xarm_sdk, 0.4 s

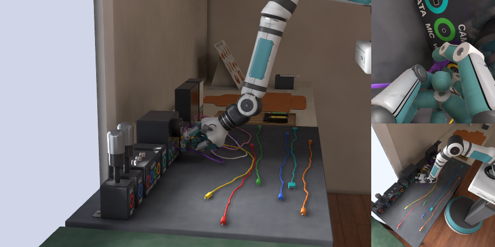R 697 213 35, 78 -3 -62, 16 -96 25, 27, tips 0 23 115, 17 -11 145, 6 17 144, 19 -13 94, 24 8 73. Base. Camera 360 1984 519, 19 -96 -21, -98 -19 0
arm.set_servo_cartesian([696.6, 212.5, 35.1, 158.3, -48.1, 26.2])
arm.set_gripper_position(143)
arm.move_thumb(0.0, 22.8, 115.3)
arm.move_index(16.6, -10.7, 144.6)
arm.move_middle(6.2, 16.9, 144.1)
arm.move_ring(18.9, -13.2, 94.5)
arm.move_little(23.7, 7.7, 72.9)
base.move(0.0, 0.0, 0.0)

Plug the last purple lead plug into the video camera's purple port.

arm.set_servo_cartesian([699.6, 211.8, 33.9, 158.3, -48.1, 26.3])
arm.set_gripper_position(139)
arm.move_thumb(0.0, 32.4, 90.5)
arm.move_index(9.8, 1.8, 139.5)
arm.move_middle(8.3, 2.9, 138.8)
arm.move_ring(12.0, -16.9, 93.0)
arm.move_little(20.6, 6.6, 92.9)
